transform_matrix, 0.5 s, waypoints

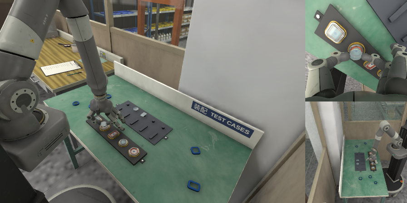R 380 -66 37, 0 0 -100, 29 -96 0, 29, tips 0 -28 157, 30 103 172, 0 24 160, -30 108 170. Base. Camera -180 -493 685, 78 22 -58, 31 -95 6
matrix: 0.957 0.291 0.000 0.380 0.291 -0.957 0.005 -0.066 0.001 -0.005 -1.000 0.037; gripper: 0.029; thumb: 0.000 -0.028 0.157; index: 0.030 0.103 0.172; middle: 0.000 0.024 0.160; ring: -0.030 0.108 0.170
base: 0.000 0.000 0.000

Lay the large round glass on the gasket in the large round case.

matrix: 0.955 0.296 -0.001 0.380 0.296 -0.955 0.002 -0.066 -0.001 -0.002 -1.000 0.024; gripper: 0.028; thumb: 0.000 -0.029 0.157; middle: 0.000 0.025 0.160; ring: -0.030 0.110 0.170
